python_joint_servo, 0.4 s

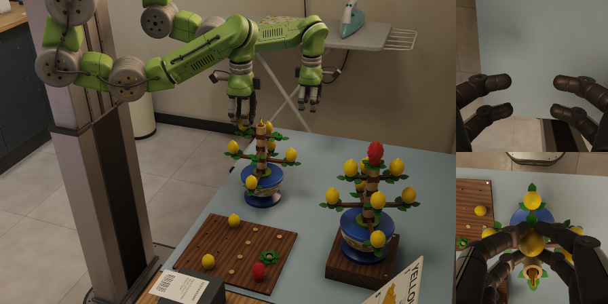R joints -30 -23 80 58 116 153 51, 418 -6 252, 0 0 -100, -8 100 0, 3, tips 19 -9 146, 18 10 146, -18 12 146, -18 -13 146. L joints 11 -5 66 38 137 123 -139, 532 287 171, 0 0 -100, 8 -100 0, 42, tips 18 29 131, 18 -29 131, -18 -29 131, -18 29 131. Torso joints 839. Base. Camera 887 -1132 899, -36 77 -52, 92 39 -5
right.servo_j([-0.515, -0.408, 1.403, 1.007, 2.020, 2.671, 0.886])
right.gripper.move(0.003)
right.move_thumb(0.019, -0.009, 0.146)
right.move_index(0.018, 0.010, 0.146)
right.move_middle(-0.018, 0.012, 0.146)
right.move_ring(-0.018, -0.013, 0.146)
left.servo_j([0.196, -0.082, 1.149, 0.671, 2.394, 2.154, -2.432])
left.gripper.move(0.042)
left.move_thumb(0.018, 0.029, 0.131)
left.move_index(0.018, -0.029, 0.131)
left.move_middle(-0.018, -0.029, 0.131)
left.move_ring(-0.018, 0.029, 0.131)
torso.move(0.839)
base.move(0.000, 0.000, 0.000)

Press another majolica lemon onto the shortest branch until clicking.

right.servo_j([-0.515, -0.411, 1.374, 0.998, 2.101, 2.574, 0.966])
right.gripper.move(0.000)
right.move_thumb(0.019, -0.002, 0.143)
right.move_index(0.019, 0.002, 0.143)
right.move_middle(-0.017, 0.003, 0.143)
right.move_ring(-0.017, -0.005, 0.144)
left.servo_j([0.196, -0.076, 1.143, 0.674, 2.390, 2.160, -2.436])
left.move_thumb(0.018, 0.028, 0.131)
torso.move(0.838)
